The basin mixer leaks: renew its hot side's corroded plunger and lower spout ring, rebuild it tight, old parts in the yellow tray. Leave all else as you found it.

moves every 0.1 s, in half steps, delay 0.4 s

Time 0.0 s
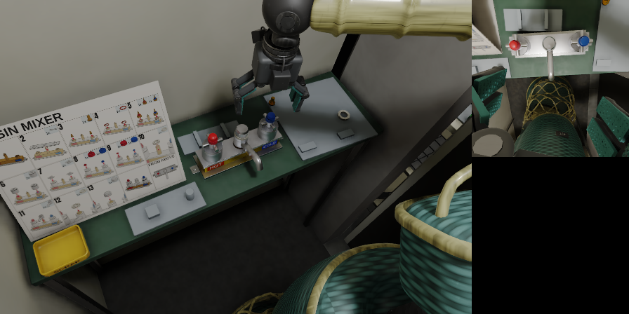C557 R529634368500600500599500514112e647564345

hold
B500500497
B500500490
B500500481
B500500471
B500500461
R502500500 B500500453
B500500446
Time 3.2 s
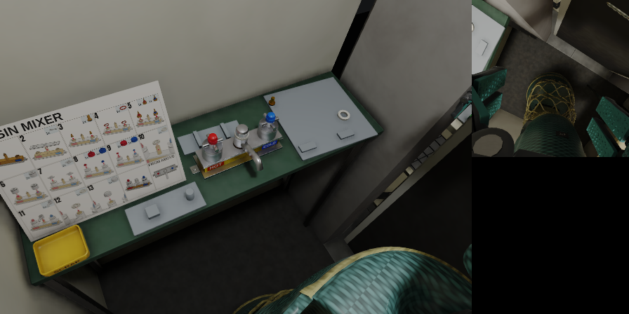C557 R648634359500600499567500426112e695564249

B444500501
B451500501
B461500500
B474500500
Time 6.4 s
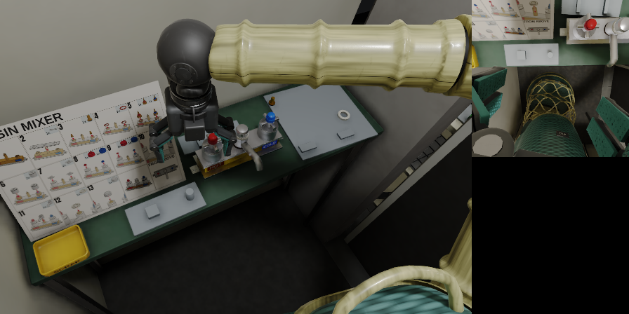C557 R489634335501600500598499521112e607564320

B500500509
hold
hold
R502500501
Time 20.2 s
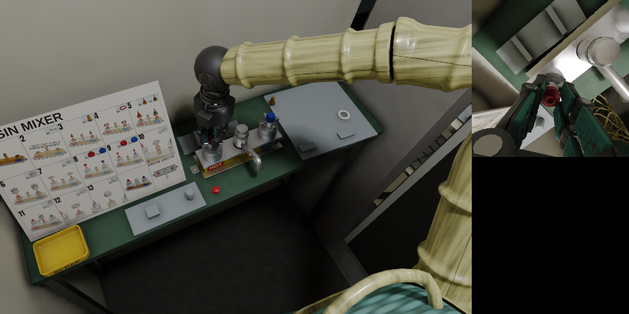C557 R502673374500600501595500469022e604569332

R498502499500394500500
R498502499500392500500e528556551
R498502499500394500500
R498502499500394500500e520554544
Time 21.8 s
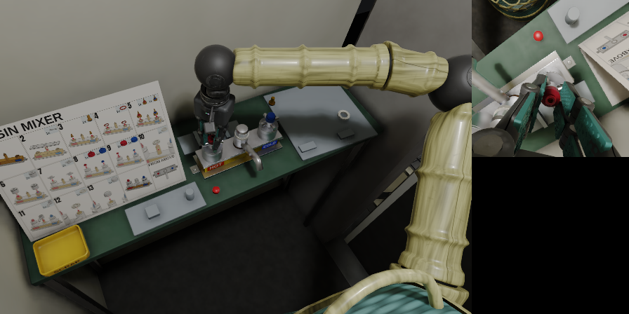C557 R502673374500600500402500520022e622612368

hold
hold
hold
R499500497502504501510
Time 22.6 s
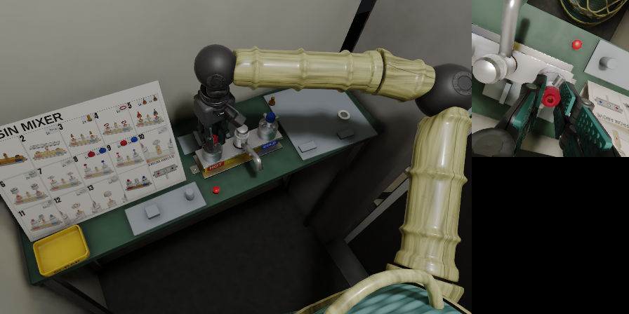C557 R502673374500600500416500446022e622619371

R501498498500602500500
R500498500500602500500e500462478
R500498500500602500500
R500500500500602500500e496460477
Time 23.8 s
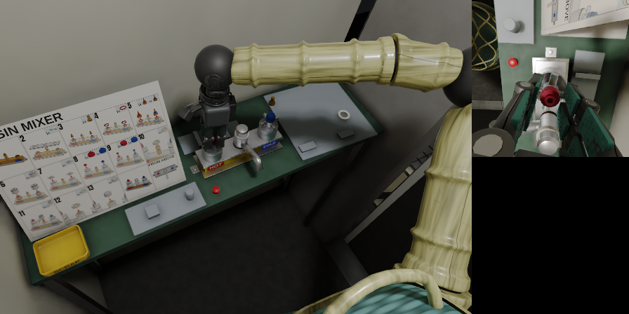C557 R502673374500600500496500600032e619595357

R498498499500602500500
R498500499500600500500e473452453
R500500500500600500500
R500500500500602500500e467452447
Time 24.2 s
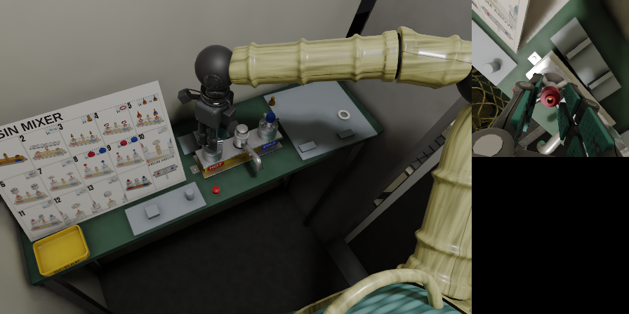C557 R502673374500600500568500574032e615584348

R500498500500600500500
R500500500500602500500e456452442
R498500499500602500500
R501500498500600500500e449460438
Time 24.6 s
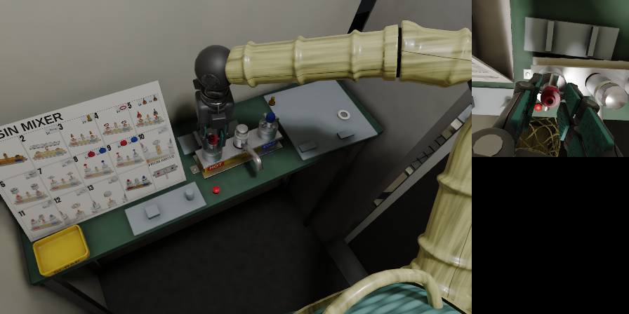C557 R502673374500600500599500515032e610576340

R500498500500600500500
R500498500500600500500e440466434
R498500499500600500500
R500502500500600500500e433474434
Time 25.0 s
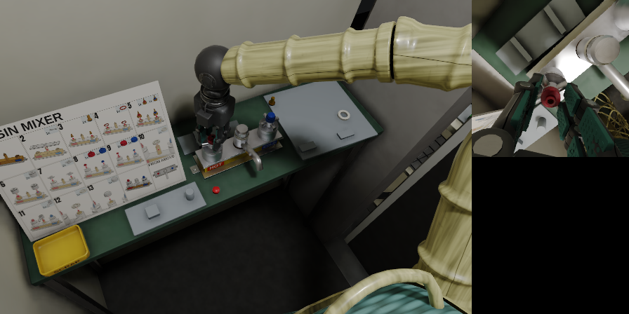C557 R502673374500600500580500440032e600565327

R500500500500594500480
R500498500500560500500
R500498500500518500500
R500498500500460500500e534506530
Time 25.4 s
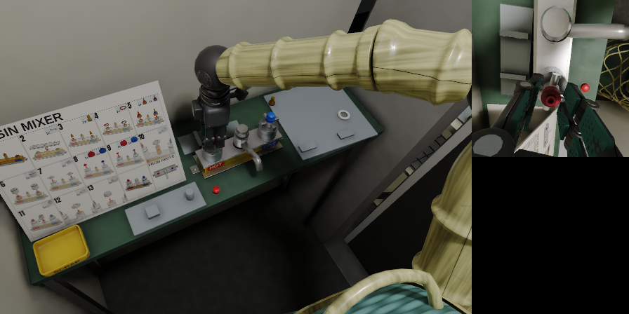C557 R502674374500600500515500401032e586558312

R500498500500414500500
R500498500500394500500e577526572
R500498500502392501500
R500498500500390500500e574538575
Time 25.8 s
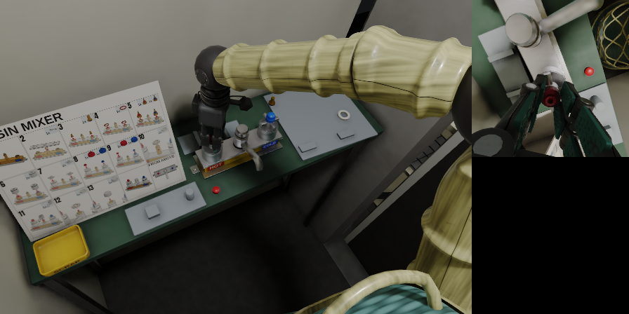C557 R502674374500600500483500401022e577555303

R500498500500390500500
R500498500499390502500e565546572
R502498501499394502500e561550570
R502498501499392502500
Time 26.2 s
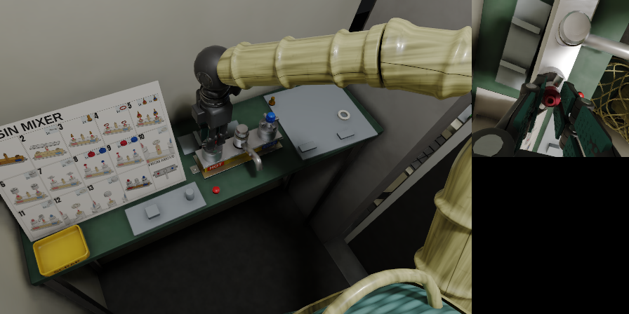C557 R502674374500600500558500419022e591560317

R500498500499392502500e546556565
R500498500500392500500
R500498500500392500500e538558557
R500498500500392500500
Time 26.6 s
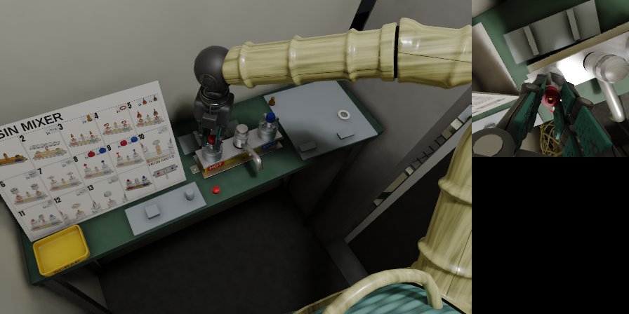C557 R502673374500600500600500500022e607572336

R500498500500392500500e526556549
R500498500500392500500
R500498500500392500500e518552541
R498498499500392500500
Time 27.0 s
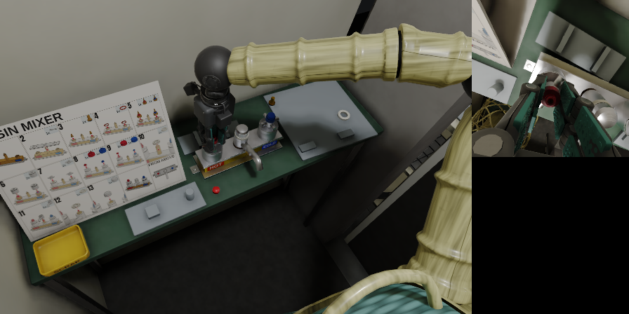C557 R502673374500600500568500574022e615584348

R498498499500392500500e514550535
R498498499500392500500
R498498499500392500500e509548531
R498496499500390500500
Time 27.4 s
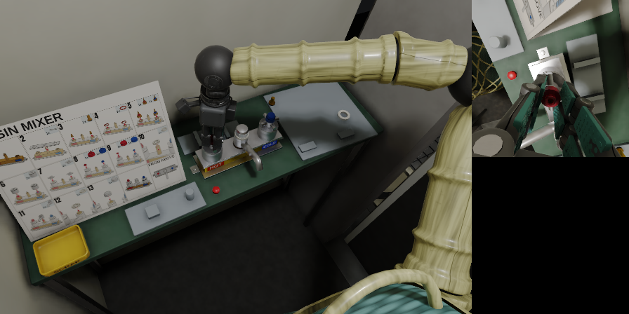C557 R502673374500600500502500600022e619593356

R498496499499392502500e507544526
R498494499499394502500e505546526
R498492499500396500500
R498492499499398502500e503538520
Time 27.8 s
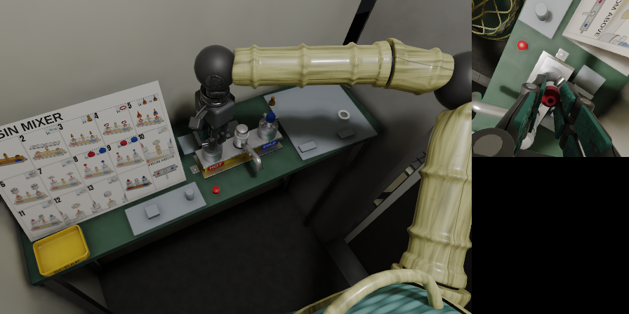C557 R502673374500600500427500568022e621604363

R498490499499396502500e503540520
R500488500499396502500e502538518
R500488500499400502500e501534515
R500488500499428502500e500522511
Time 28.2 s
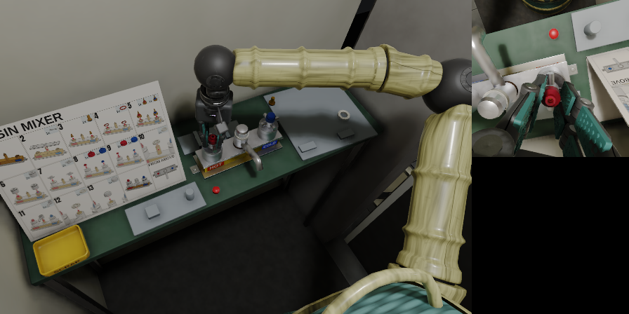C557 R502673374500600500401500485022e622616370

R500488500499470502500e500508504
hold
hold
R500492500499504502511
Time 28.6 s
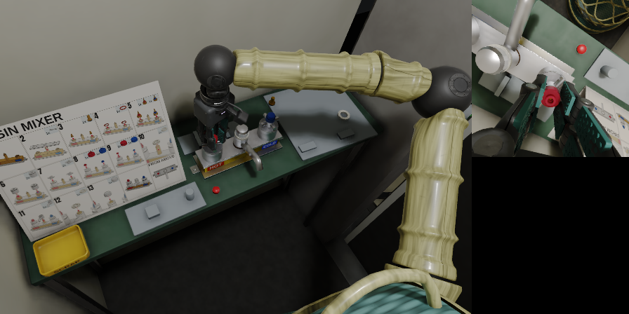C557 R502673374500600500435500424022e622623373

R500498500499516502500
R501500498500552500500e501484492
R499504497500588500500
R497500497500602500500e500464483
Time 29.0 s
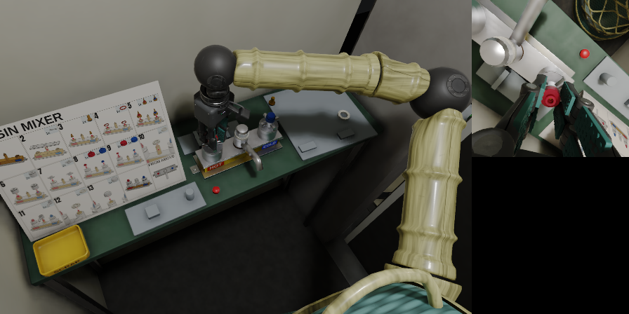C557 R502673374500600500436500423022e622624374

R499498497498606499500
R498500499497606501500e499462480
R498500499500606500500
R500498500500608500500e497458475
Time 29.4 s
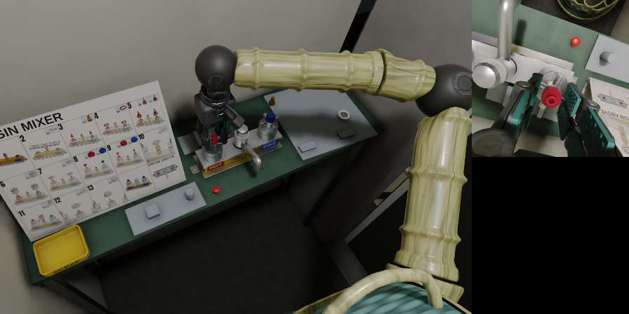C557 R502673375500600501408500461033e622620372

R501498498500606500500
R500500500500604500500e495458474
R498498499500604500500
R500498500500606500500e492456471
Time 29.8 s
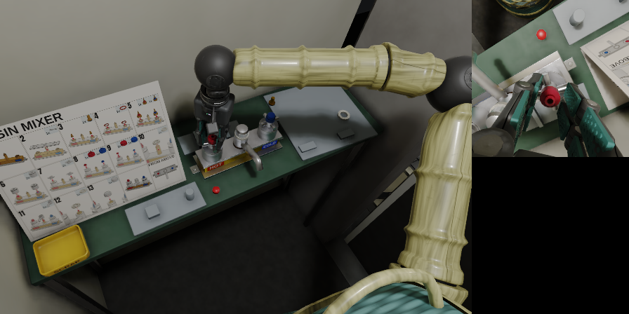C557 R502673374500600500413500550033e622608366

R500498500500606500500
R500500500500604500500e485452466
R498498499500606500500
R499498497500606500500e481450461
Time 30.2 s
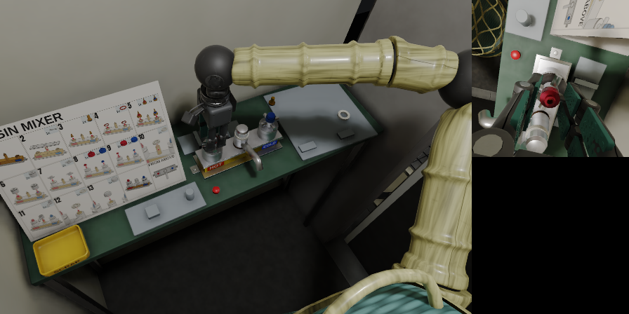C557 R502673374500600500477500597033e620598359

R501498498500606500500
R502500501500606500500e477450455
R500498500500606500500
R498498499500606500500e468450449
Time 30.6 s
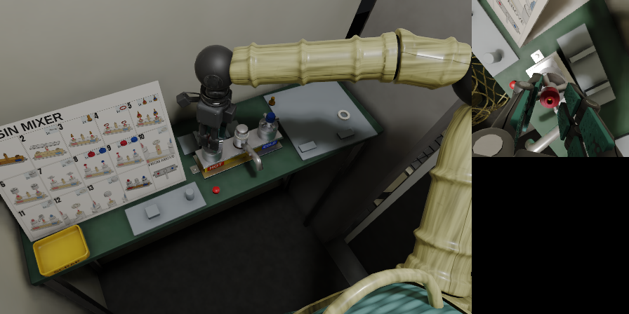C557 R502673374500600500546500589033e617590353

R498498499500606500500
R500500500500606500500e459450444
R500498500500606500500
R501500498499606502500e450454436
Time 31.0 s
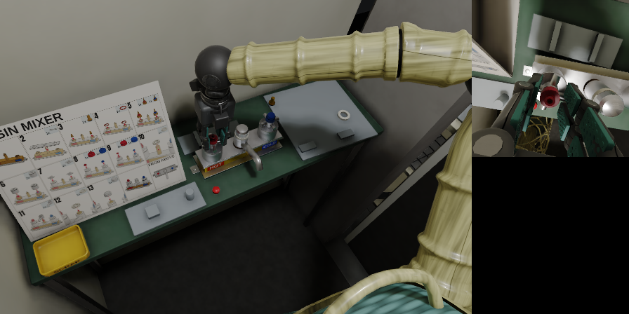C557 R502673374500600500598500517033e610576340

R498500499500606500500
R500498500500604500500e440462432
R498498499500606500500
R501500498500606500500e432470431
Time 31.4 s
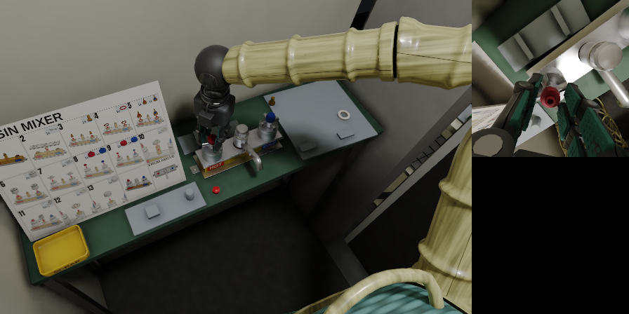C557 R502673374500600500580500440033e600565327

R500498500500598500479
R500498500500564500500
R500500500500520500500
R500500500500460500500e532508529
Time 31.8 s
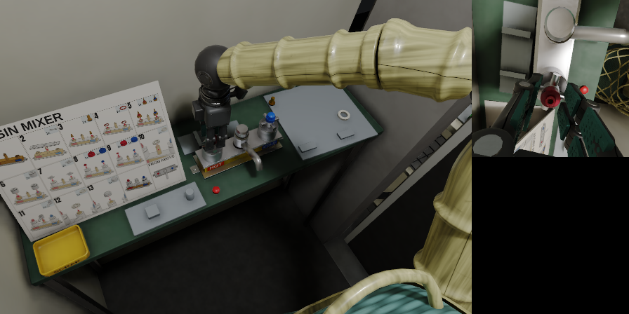C557 R502673374500600500511500401033e585557311

R500500500500412500500e564520561
R500500500500394500500e575530574
R500500500500390500500
R500500500500390500500e569540576
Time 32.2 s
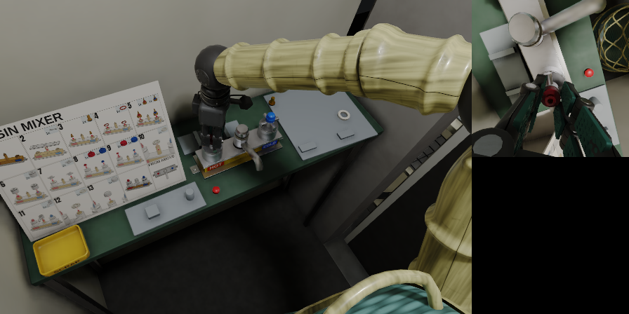C557 R502673374500600500495500400022e582556308

R500500500500392500500
R500500500499390502500e559550570
R500500500499390502500e559554570
R502500501499392502500e552556567
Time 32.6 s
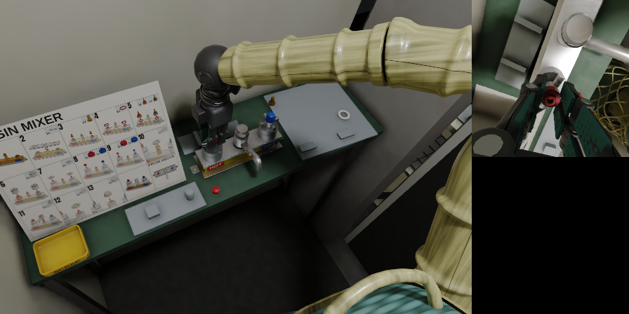C557 R502673374500600500570500429022e597563324

R500500500500392500500e544556564
R500500500500392500500
R500500500499390502500e535556554
R500498500500390500500e531560553
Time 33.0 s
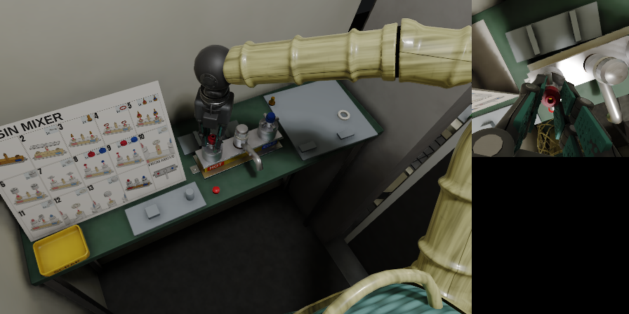C557 R502673374500600500600500493022e606571335

R500498500500392500500
R500498500500392500500e520554542
R500498500500392500500
R500498500500394500500e515552538
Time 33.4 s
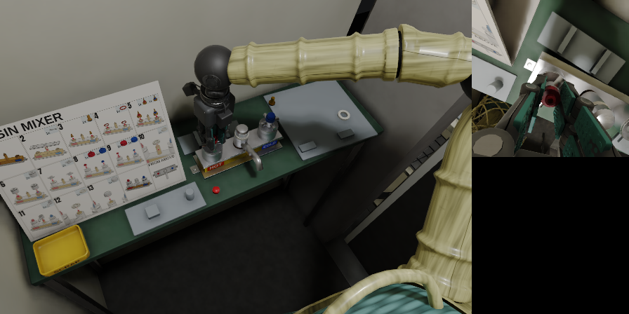C557 R502673374500600500564500577022e616586350

R500498500500392500500
R500498500500392500500e509548531
R500498500500392500500
R500498500500396500500e507544526
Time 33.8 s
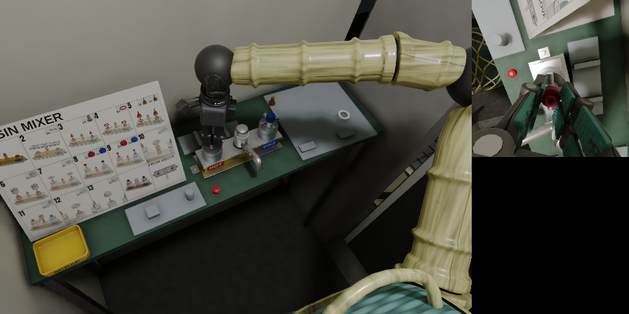C557 R502673374500600500486500599022e620598359

R500496500500396500500
R500496500500398500500e504540523
R500494500502396501500
R500492500500396500500e501538520
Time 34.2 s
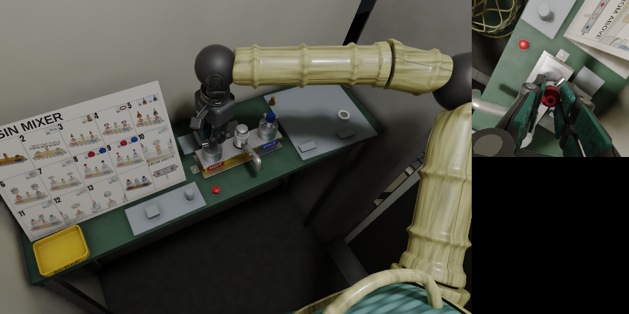C557 R502673374500600500424500565022e621605364

R500492500500398500500e499538519
R500490500500396500500e500536517
R500490500502396501500e498534516
R500488500500426500500
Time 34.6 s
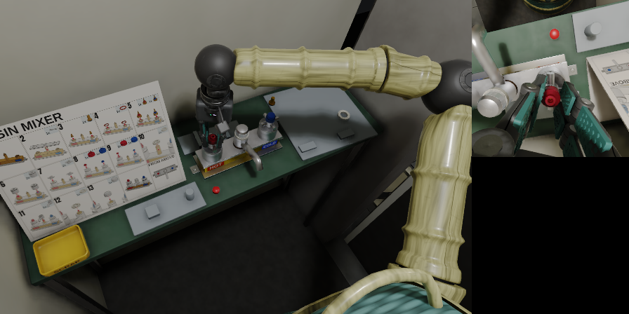C557 R502673374500600500400500492022e622615369

R500488500500466500500
hold
hold
R500494500502506501510
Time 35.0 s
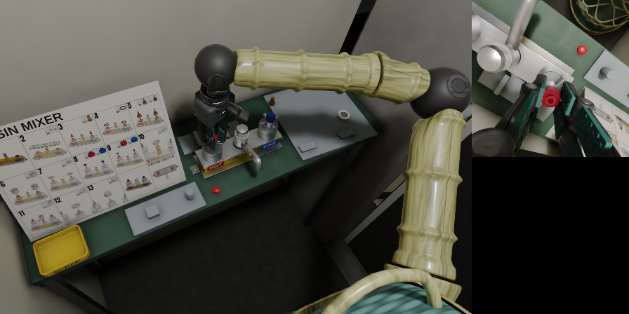C557 R502673374500600500434500425022e622624373

R500498500500516500500
R500498500500550500500e501484492
R498502499500584500500
R497500497500602500500e500464483
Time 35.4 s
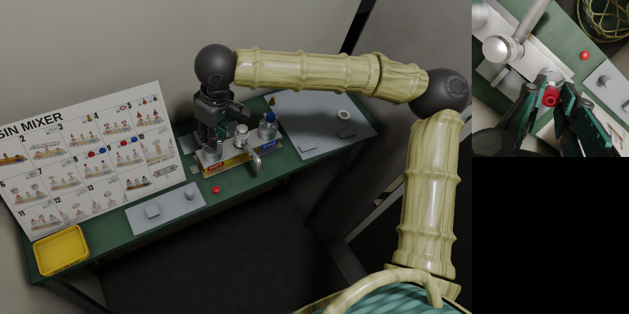C557 R502673374500600500440500420022e622625374

R499500497500606500500
R500500500500606500500e499460480
R500498500500608500500
R501500498500606500500e498460478
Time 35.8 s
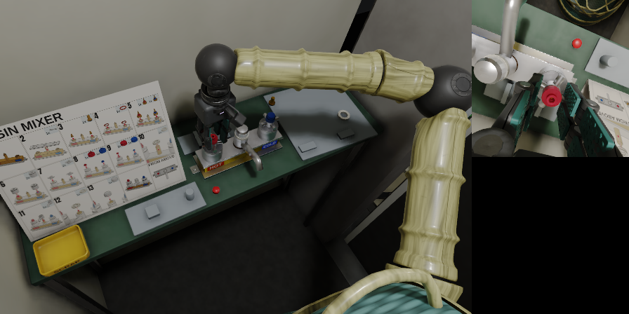C557 R502672374500600500406500465032e622619371

R499498497500608500500
R498498499500606500500e494458476
R500498500500606500500
R500500500500608500500e492456471
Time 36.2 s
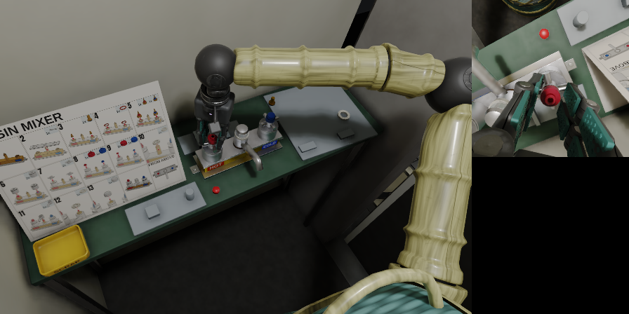C557 R502673375500600500406500535032e622612368

R500498500500608500500
R498498499500606500500e489454468
R499498497500608500500
R500500500499606502500e485450462
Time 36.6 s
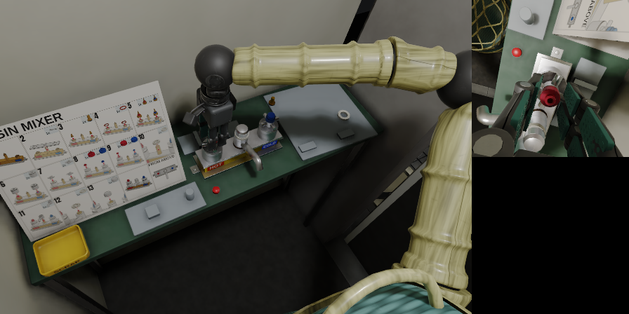C557 R502673374500600500462500592032e621602362

R500498500499606502500
R500500500500606500500e476450457
R498498499500606500500
R498498499500606500500e470450450
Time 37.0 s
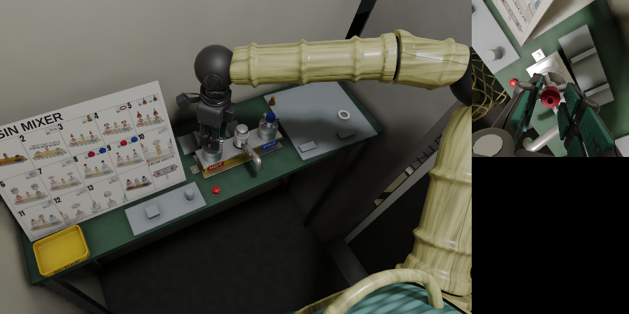C557 R502673374500600500542500591032e618592355

R501498498500608500500
R500500500498606499500e461450444
R500498500500606500500
R500500500500608500500e451452436
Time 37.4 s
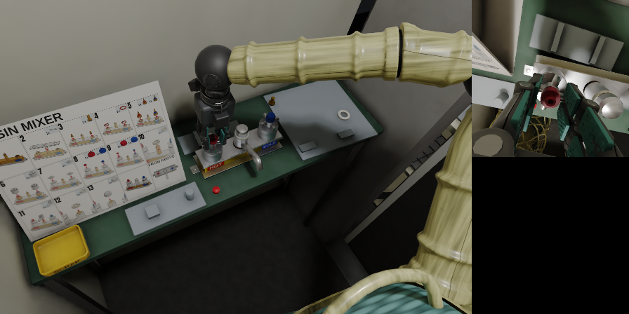C557 R502673374500600500598500521032e611577342

R499498497500606500500
R498498499500606500500e442458433
R500498500500606500500
R500500500500606500500e435468430
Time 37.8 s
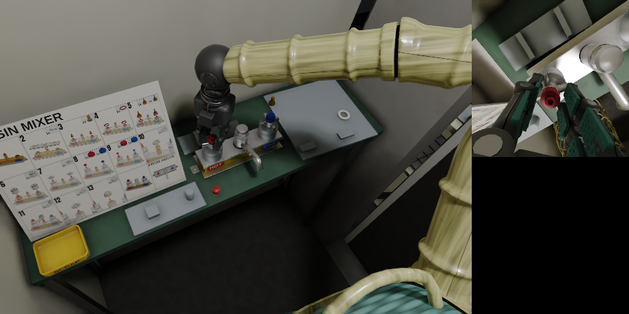C557 R502673374500600500582500442032e601566328

R500500500500602500480
R500500500500570500500e453484454
hold
R500500500500466500500
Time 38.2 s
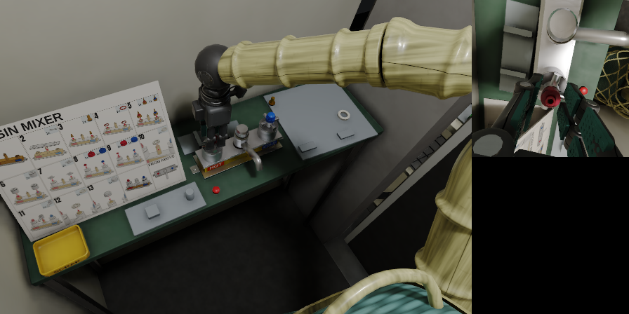C557 R502673374500600500514500401032e588558313

R500500500500416500500e558520556
R500498500500394500500e574530575
R500498500500390500500
R500498500500392500500e566542573
